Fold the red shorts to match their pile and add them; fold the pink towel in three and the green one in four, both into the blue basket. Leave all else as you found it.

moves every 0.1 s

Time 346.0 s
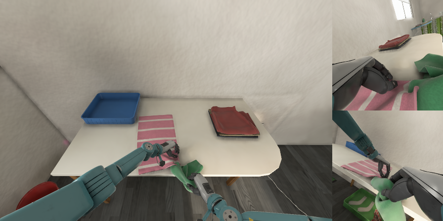C542 R529664299461587530494465593000t517544623i521559627m504553624e612596249 L517676345546589497444526421008t524466624i521441625m504445623e451601277 E500542

R502499488
R504498482
R505497477499498501500
R503498480
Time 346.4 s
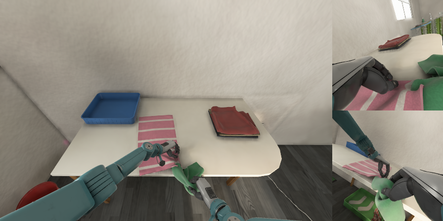C542 R531664295461587530494465593000t520547622i520564628m504554624e614595246 L518676344546589496444526422009t527468624i521441625m505447622e452600277 E500542

Ri499464483
Rt501529482
Ri499463483
hold
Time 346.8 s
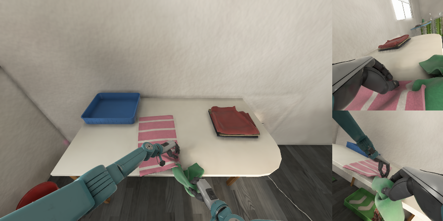C542 R531664294461587530494465593000t520548622i520564628m504554624e614595245 L518676344546589496444526421009t527468624i521441625m505447622e452600277 E500542

hold
hold
hold
R501499502
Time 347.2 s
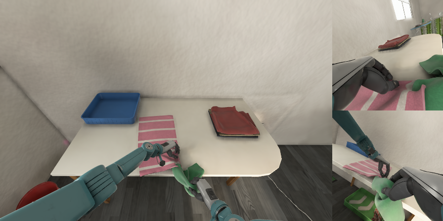C542 R531664295461587530494465594000t520548622i520564628m504553624e614595246 L518676344546589496444526421009t527468624i521441625m505447622e452600277 E500542

R502498513
R503497518e502494511
R504497519 L492506503
R504494519500498498500 L492502503t489499500i500499500m500494503
